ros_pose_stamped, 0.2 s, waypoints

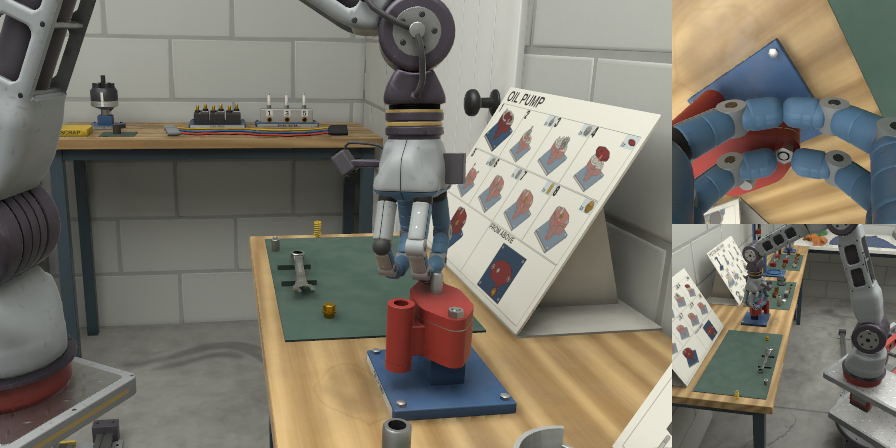R 448 -492 93, -10 -8 -99, 99 6 -10, 0, tips 19 -6 131, 18 6 131, -18 12 130, -18 -13 131. Camera -215 -723 343, 87 42 -26, 44 -90 2
pose: {position: {x: 0.4485, y: -0.4920, z: 0.0934}, orientation: {x: -0.683, y: -0.728, z: 0.060, w: 0.009}}
gripper: {position: 0.0000}
thumb: {thumb_x: 0.0188, thumb_y: -0.0065, thumb_z: 0.1310}
index: {index_x: 0.0184, index_y: 0.0065, index_z: 0.1313}
middle: {middle_x: -0.0184, middle_y: 0.0120, middle_z: 0.1300}
ring: {ring_x: -0.0184, ring_y: -0.0126, ring_z: 0.1307}

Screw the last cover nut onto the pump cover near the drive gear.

pose: {position: {x: 0.4538, y: -0.4926, z: 0.0923}, orientation: {x: -0.794, y: -0.605, z: 0.060, w: 0.001}}
thumb: {thumb_x: 0.0188, thumb_y: -0.0065, thumb_z: 0.1296}
index: {index_x: 0.0184, index_y: 0.0040, index_z: 0.1290}
middle: {middle_x: -0.0184, middle_y: 0.0085, middle_z: 0.1291}
ring: {ring_x: -0.0184, ring_y: -0.0080, ring_z: 0.1288}
